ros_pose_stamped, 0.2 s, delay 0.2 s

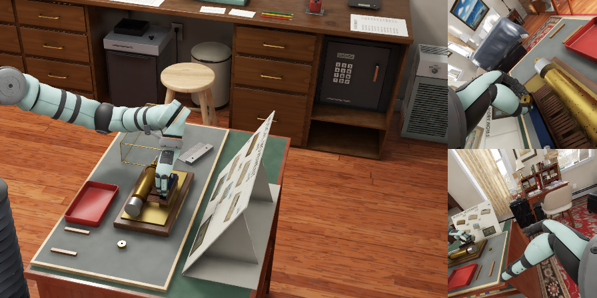R 412 -134 1013, -5 91 -41, 99 1 -11, 81, tips 13 -10 103, 18 89 104, 3 90 105. L 518 397 899, -1 0 -100, -49 87 1, 15, tips 11 -24 104, 18 -52 105, 4 -53 105. Base. Camera 1328 -485 1894, -46 67 -58, 80 59 4
right_pose: {position: {x: 0.4116, y: -0.1344, z: 1.0132}, orientation: {x: -0.611, y: -0.577, z: -0.348, w: 0.416}}
right_gripper: {position: 0.0806}
right_thumb: {thumb_x: 0.0126, thumb_y: -0.0103, thumb_z: 0.1033}
right_index: {index_x: 0.0178, index_y: 0.0890, index_z: 0.1043}
right_middle: {middle_x: 0.0034, middle_y: 0.0896, middle_z: 0.1053}
left_pose: {position: {x: 0.5178, y: 0.3972, z: 0.8994}, orientation: {x: 0.251, y: -0.968, z: -0.003, w: 0.004}}
left_gripper: {position: 0.0154}
left_thumb: {thumb_x: 0.0114, thumb_y: -0.0242, thumb_z: 0.1044}
left_index: {index_x: 0.0180, index_y: -0.0518, index_z: 0.1055}
left_middle: {middle_x: 0.0036, middle_y: -0.0526, middle_z: 0.1052}
base: {forward: 0.0000, left: 0.0000, turn_left: 0.000}

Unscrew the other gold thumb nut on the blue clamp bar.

right_pose: {position: {x: 0.4116, y: -0.1353, z: 1.0131}, orientation: {x: -0.611, y: -0.577, z: -0.348, w: 0.416}}
left_pose: {position: {x: 0.5184, y: 0.3973, z: 0.8992}, orientation: {x: 0.636, y: -0.772, z: -0.002, w: 0.002}}
left_gripper: {position: 0.0002}
left_thumb: {thumb_x: 0.0142, thumb_y: -0.0406, thumb_z: 0.0987}
left_index: {index_x: 0.0169, index_y: -0.0416, index_z: 0.1021}
left_middle: {middle_x: 0.0038, middle_y: -0.0475, middle_z: 0.1033}
